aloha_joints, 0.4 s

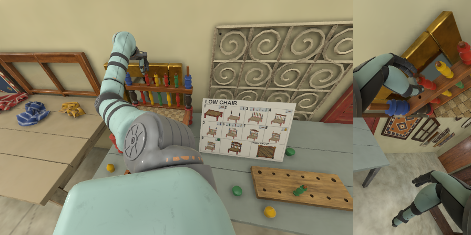R joints 58 -4 22 107 60 -164 63, 534 -211 399, -1 0 -100, 100 0 -1, 81, tips 13 -10 103, 18 89 104, 3 90 105. L joints -44 56 89 69 85 -95 28, -39 837 367, 2 2 -100, -31 -95 -2, 31, tips 13 -18 105, 20 -61 106, 5 -61 105. Torso joints 297. Base. Head 81 43. Camera 41 85 711, 6 72 -69, 99 -15 -7
[-0.770, 0.977, 1.554, 1.203, 1.479, -1.654, 0.487, 0.38, 0.013, -0.018, 0.105, 0.020, -0.061, 0.106, 0.005, -0.061, 0.105, 1.006, -0.065, 0.376, 1.867, 1.050, -2.861, 1.108, 1.00, 0.013, -0.010, 0.103, 0.018, 0.089, 0.104, 0.003, 0.090, 0.105, 0.297, 0.000, 0.000, 0.000, 1.417, 0.751]

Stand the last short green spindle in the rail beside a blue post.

[-0.886, 1.016, 1.636, 1.374, 1.696, -1.837, 0.629, 0.39, 0.013, -0.017, 0.105, 0.020, -0.061, 0.105, 0.005, -0.061, 0.105, 1.006, -0.065, 0.376, 1.867, 1.050, -2.861, 1.108, 1.00, 0.013, -0.010, 0.103, 0.018, 0.089, 0.104, 0.003, 0.090, 0.105, 0.297, 0.000, 0.000, 0.000, 1.416, 0.751]
